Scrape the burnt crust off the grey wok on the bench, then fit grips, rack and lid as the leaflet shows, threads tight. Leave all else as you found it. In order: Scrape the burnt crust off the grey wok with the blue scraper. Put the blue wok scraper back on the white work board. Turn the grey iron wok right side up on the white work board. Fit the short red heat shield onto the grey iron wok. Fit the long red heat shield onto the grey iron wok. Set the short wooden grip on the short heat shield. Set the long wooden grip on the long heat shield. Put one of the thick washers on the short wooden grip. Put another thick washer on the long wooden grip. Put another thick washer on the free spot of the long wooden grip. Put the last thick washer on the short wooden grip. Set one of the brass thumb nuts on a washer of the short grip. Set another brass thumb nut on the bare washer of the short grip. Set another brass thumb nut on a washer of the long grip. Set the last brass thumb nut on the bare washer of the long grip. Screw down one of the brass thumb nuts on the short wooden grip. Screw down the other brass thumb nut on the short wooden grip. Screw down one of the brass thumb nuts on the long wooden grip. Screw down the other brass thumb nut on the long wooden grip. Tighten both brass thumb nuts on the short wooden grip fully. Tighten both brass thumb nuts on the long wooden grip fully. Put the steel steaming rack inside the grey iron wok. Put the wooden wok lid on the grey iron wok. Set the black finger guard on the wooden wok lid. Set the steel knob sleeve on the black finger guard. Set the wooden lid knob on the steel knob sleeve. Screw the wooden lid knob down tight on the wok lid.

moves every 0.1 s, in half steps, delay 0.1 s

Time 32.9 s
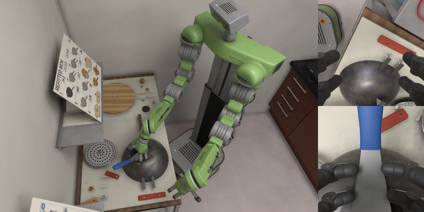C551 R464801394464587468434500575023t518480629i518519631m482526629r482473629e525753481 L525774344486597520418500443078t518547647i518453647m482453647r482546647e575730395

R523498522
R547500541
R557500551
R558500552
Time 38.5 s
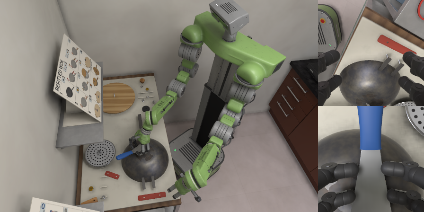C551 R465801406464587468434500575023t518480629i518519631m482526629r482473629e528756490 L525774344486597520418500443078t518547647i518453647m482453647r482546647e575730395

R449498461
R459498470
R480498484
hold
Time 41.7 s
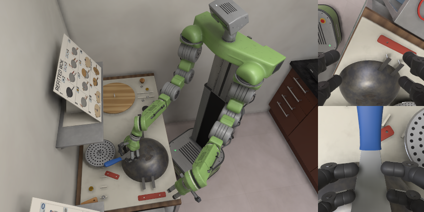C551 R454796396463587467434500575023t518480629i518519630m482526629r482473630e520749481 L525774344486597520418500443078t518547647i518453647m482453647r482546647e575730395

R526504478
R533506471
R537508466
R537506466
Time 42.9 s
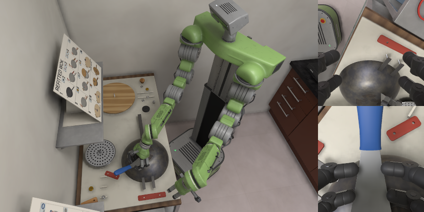C551 R469801388463587467434500575023t518480629i518519631m482526629r482473630e527751479 L525774344486597520418500443078t518547647i518453647m482453647r482546647e575730395

R557502551
R555502552
R554502551
R550502547
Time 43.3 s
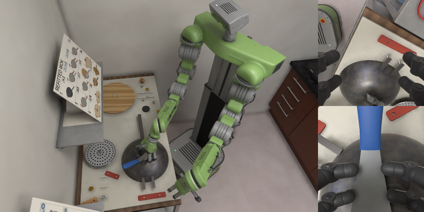C551 R479801396463586466434501575023t518480629i518519631m482526629r482473630e533755488 L525774344486597520418500443078t518547647i518453647m482453647r482546647e575730395

R531502529
R506502508
R477502481
R455502463
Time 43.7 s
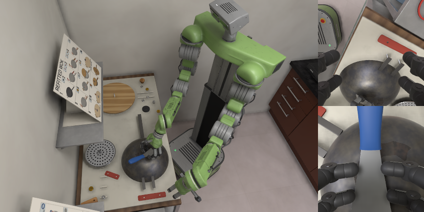C551 R485801402463587467434500575023t518480629i518519631m482526629r482473629e537756494 L525774344486597520418500443078t518547647i518453647m482453647r482546647e575730395

R445500456
R445500456
R445498456r500504500
R449498458
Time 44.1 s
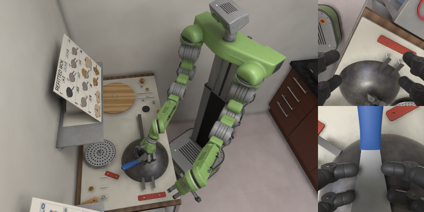C551 R473801392463587468434500575023t518480629i518519631m482526629r482473629e529752481 L525774344486597520418500443078t518547647i518453647m482453647r482546647e575730395

R464498471
R481498488
R513500515
R539500537
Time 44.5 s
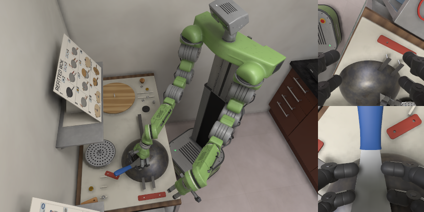C551 R467801386463587467434500575023t518480629i518519631m482526629r482473630e526750477 L525774344486597520418500443078t518547647i518453647m482453647r482546647e575730395

R555500549
R558500552e536528550
R557500551e536526550
R555502549e533522547
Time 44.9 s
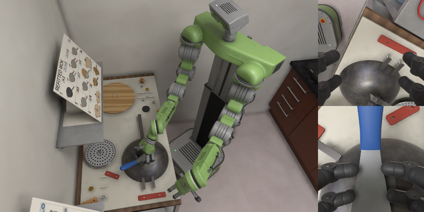C551 R478801396463587467434501575023t518480629i518519631m482526629r482473630e533755488 L525774344486597520418500443078t518547647i518453647m482453647r482546647e575730395

R547502541
R533502529
R502502504
R471502478
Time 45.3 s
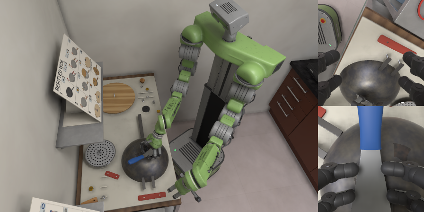C551 R485801402463587467434501575023t518480629i518519631m482526629r482473630e537757494 L525774344486597520418500443078t518547647i518453647m482453647r482546647e575730395

R451500459r500505499
R446500455
R446500455
R445498456
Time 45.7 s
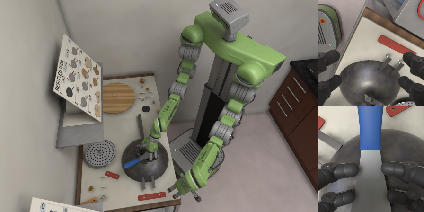C551 R476801394463587467434500575023t518480629i518519631m482526629r482473629e530753483 L525774344486597520418500443078t518547647i518453647m482453647r482546647e575730395

R448498462
R467498480
hold
hold
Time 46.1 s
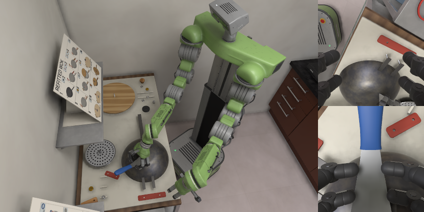C551 R467801387463587468434500575023t518480629i518519631m482526629r482473629e525750477 L525774344486597520418500443078t518547647i518453647m482453647r482546647e575730395

R472498512499500501500
R447500524
R453500538
R486500547
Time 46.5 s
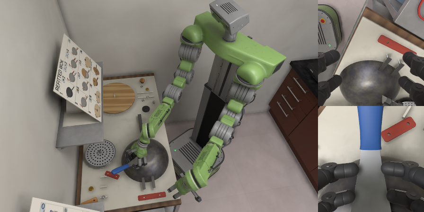C551 R461801390463587467434501575023t518480629i518519631m482526629r482473630e522750478 L525774344486597520418500443078t518547647i518453647m482453647r482546647e575730395

R521500553
R546500554
R558500552
R560500550
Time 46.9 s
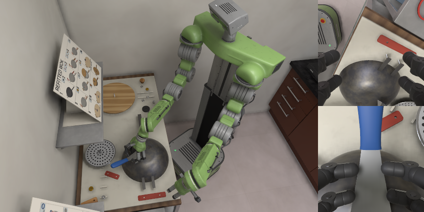C551 R465801399463587467434501575023t518480629i518519631m482526629r482473630e528754488 L525774344486597520418500443078t518547647i518453647m482453647r482546647e575730395

R558502549
R554502548
R542502540
R526500525
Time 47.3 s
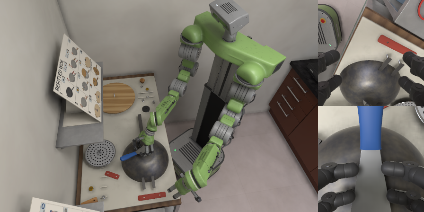C551 R476801409463587467434501575023t518480629i518519631m482526629r482473630e536757498 L525774344486597520418500443078t518547647i518453647m482453647r482546647e575730394

R496500496
R467500471
R449500458
R446500455
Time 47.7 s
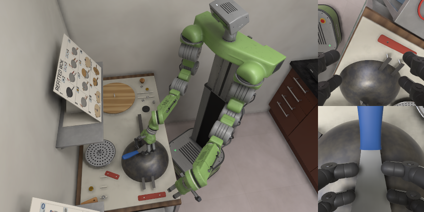C551 R475801408463587467434501575023t518480629i518519631m482526629r482473630e534756496 L525774345486597520418500443078t518547647i518453647m482453647r482546647e575730394

R446500455
R446498458
R456498465
R474498481
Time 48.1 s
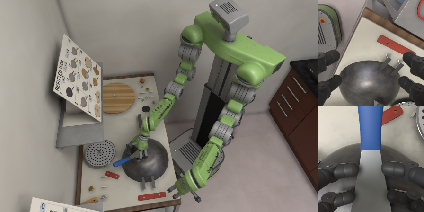C551 R464801398464587468434500575023t518480629i518519631m482526629r482473629e526752485 L525774344486597520418500443078t518547647i518453647m482453647r482546647e575730395

hold
hold
R513498512499500501500
R526500525
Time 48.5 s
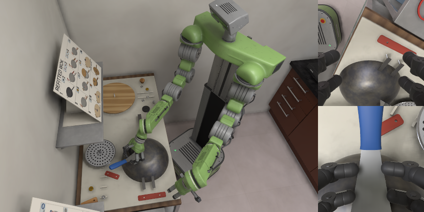C551 R460801395463587467434500575023t518480629i518519631m482526629r482473630e524751482 L525774344486597520418500443078t518547647i518453647m482453647r482546647e575730395

R541500535
R551500545
R555500549
R555500549
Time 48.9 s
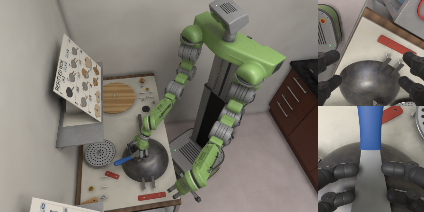C551 R467801401463587467434501575023t518480629i518519631m482526629r482473630e529754489 L525774344486597520418500443078t518547647i518453647m482453647r482546647e575730395

R552500546
R544500541
R516500515
R484502488
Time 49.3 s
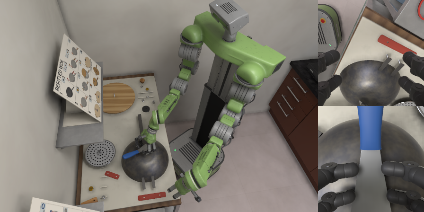C551 R478801410463587467434501575023t518480629i518519631m482526629r482473630e536756499 L525774344486597520418500443078t518547647i518453647m482453647r482546647e575730395

R459500467
R449500458
R445500454
R445498456
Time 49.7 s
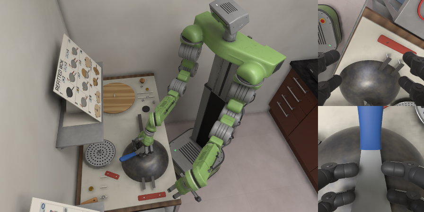C551 R471801405464587468434500575023t518480629i518519631m482526629r482473629e532755492 L525774344486597520418500443078t518547647i518453647m482453647r482546647e575730394

R446498458
R451496459
R462486470
R475476482
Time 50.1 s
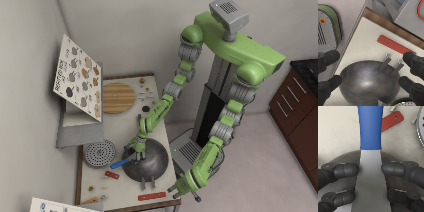C551 R459801394464588468434500575023t518480629i518519631m482526629r482473630e522749480 L525774344486597520418500443078t518547647i518453647m482453647r482546647e575730395

R490470493
R500474500
R503482503
R502492504499500501500
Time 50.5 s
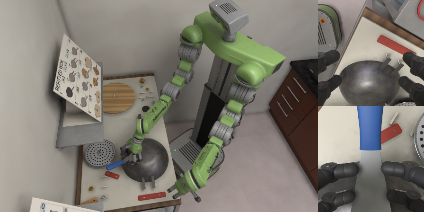C551 R457797392463587467434500575023t518480629i518519631m482526629r482473630e521747479 L525774344486597520418500443078t518547647i518453647m482453647r482546647e575730395

hold
hold
hold
hold
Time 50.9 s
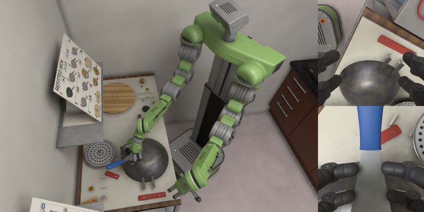C551 R457796392463587467434500575023t518480629i518519631m482526629r482473630e521747479 L525774344486597520418500443078t518547647i518453647m482453647r482546647e575730395

R499506504
R497514506
R497518506
R499518507
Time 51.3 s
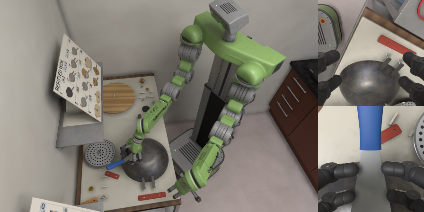C551 R457798393463587467434500575023t518480629i518519631m482526629r482473630e521748479 L525774344486597520418500443078t518547647i518453647m482453647r482546647e575730395

R503514508
R510510512
R526504525
R538502536
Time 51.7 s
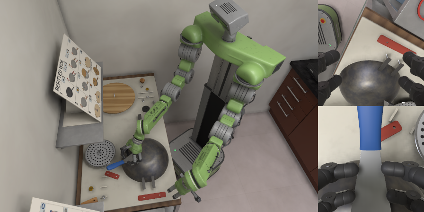C551 R458801394463587467434500575023t518480629i518519631m482526629r482473630e523750482 L525774344486597520418500443078t518547647i518453647m482453647r482546647e575730395

R536502534
R522502521
R491502495
R465502473
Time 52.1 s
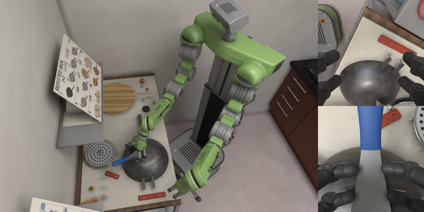C551 R463801399463587467434501575024t518480629i518519631m482526629r482473630e526752485 L525774344486597520418500443078t518547647i518453647m482453647r482546647e575730395

R467500474
R487500491
R519500518
R538498536
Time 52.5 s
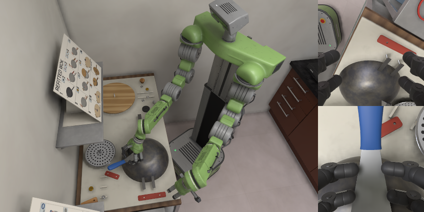C551 R458801394464587467434500575024t518480629i518519631m482526629r482473629e522750481 L524774344486597520418500443078t518547647i518453647m482453647r482546647e575730395

R532500530
hold
hold
hold
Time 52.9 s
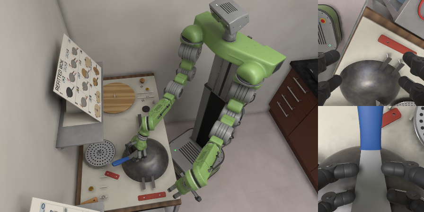C551 R463801399463587467434501575023t518480629i518519631m482526629r482473630e526752486 L525773345486597520418500443078t518547647i518453647m482453647r482546647e575730395

R475502480
R455498463
R456488465
R477484481
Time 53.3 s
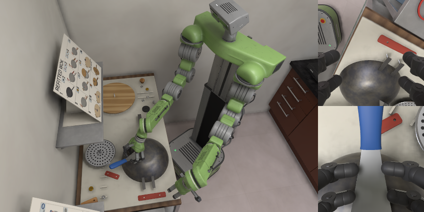C551 R458801394463587467434500575024t518480629i518519631m482526629r482473630e521749479 L525774344486597520418500443078t518547647i518453647m482453647r482546647e575730395

R491486495
hold
R503494506
hold
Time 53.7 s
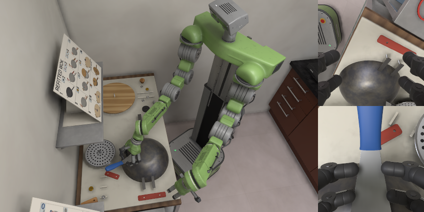C551 R456799392463587467434500575023t518480629i518519631m482526629r482473630e520748478 L525774344486597520418500443078t518547647i518453647m482453647r482546647e575730395

hold
R499488501
R499476501
R499478501
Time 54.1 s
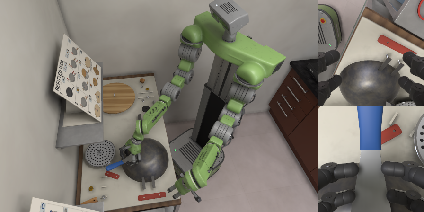C551 R456798392463587467434500575023t518480629i518519631m482526629r482473630e520747478 L525774344486597520418500443078t518547647i518453647m482453647r482546647e575730395

hold
R502498504
hold
hold
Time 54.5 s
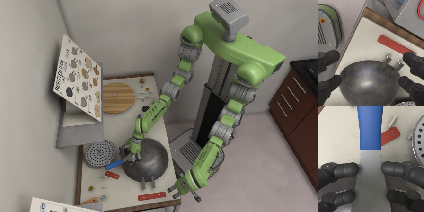C551 R455796392463587467434500575023t518480629i518519631m482526629r482473630e520747478 L525774344486597520418500443078t518547647i518453647m482453647r482546647e575730395

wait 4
R495500514500502497500
R488502530500506494500
R476506555501512490500
R466508577502518486500
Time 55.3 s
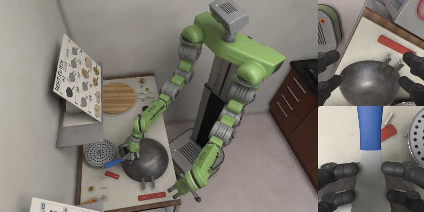C551 R454797395464588468436502577023t518480629i518519631m482526629r482473630e520747479 L525774344486597520418500443078t518547647i518453647m482453647r482546647e575730395

R456514599502524480500
R454520613504528479500
R460528619505530477500
R466532619506530479500
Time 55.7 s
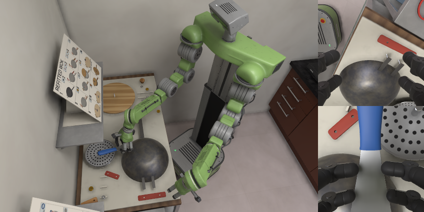C551 R445801416472593476451508587023t518480629i518519631m482526629r482473630e516747486 L525774344486597520418500443078t518547647i518453647m482453647r482546647e575730395

R471542618508530480500
R475546617508530480500r500505498
R478548617509528481500
R477548618509528481500
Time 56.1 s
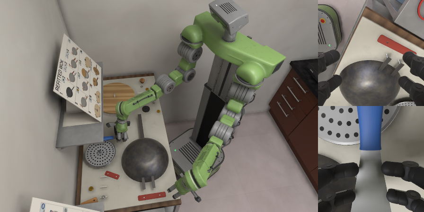C551 R439810439482597485472509595023t518480629i518519631m482526629r482473630e513747495 L525774344486597520418500443078t518547647i518453647m482453647r482546647e575730395

R472546614508530483500
R464544609508528483500r500505499
R447538598509526484500
R432532587509524487500
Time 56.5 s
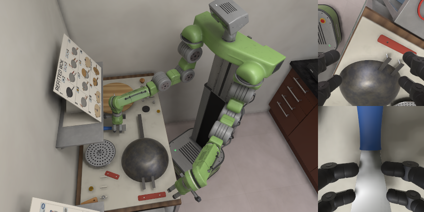C551 R431821465494600494494505600024t518480629i518519631m482526629r482473630e503747501 L525774344486597520418500443078t518547647i518453647m482453647r482546647e575730395

R426522567508520491500
R431516550505514494500
R451508531504508498500
R475504518503504500500
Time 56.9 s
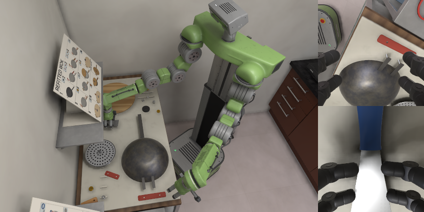C551 R418825475500600499505501600024t518480629i518519631m482526629r482473630e490743501 L524774344486597520418500443078t518547647i518453647m482453647r482546647e575730395

R493500507501502501500
hold
hold
hold
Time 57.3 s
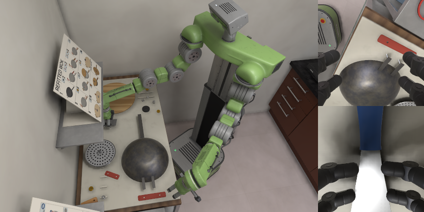C551 R416825477500600500507500600024t518480629i518519631m482526629r482473630e486742501 L525774344486597520418500443078t518547647i518453647m482453647r482546647e575730395

hold
hold
R501498499
R503498497
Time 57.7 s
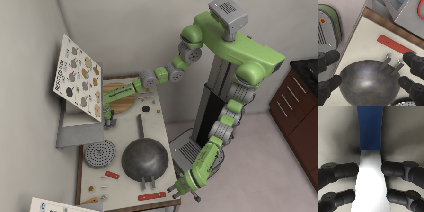C551 R416825476500600500507500600024t518480629i518519631m482526629r482473630e486742501 L524774344486597520418500443078t518547647i518453647m482453647r482546647e575730395

hold
Rr500505498
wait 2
R501502501500498500500
R501506501e496508499
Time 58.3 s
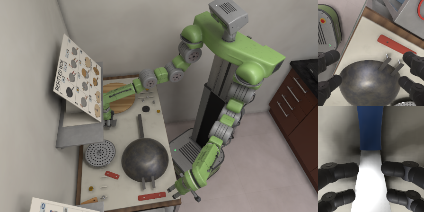C551 R416826476500600500506500600024t518480629i518519631m482526629r482473630e486742501 L524774344486597520418500443078t518547647i518453647m482453647r482546647e575730395

R503510500500496500500
R503512500500496500500
R501510499499496501500
R503510500
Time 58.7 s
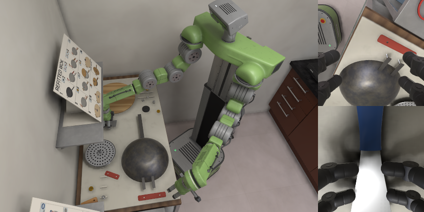C551 R415828476500600500504500600024t518480629i518519630m482526630r482473630e486743501 L524774344486597520418500443078t518547647i518453647m482453647r482546647e575730395

R503506500
R503502500
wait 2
R503500503i500499500m500498499r500502499
Ri500499500m500499500r500501500
Rt500499500i500501500m500501500r500499500
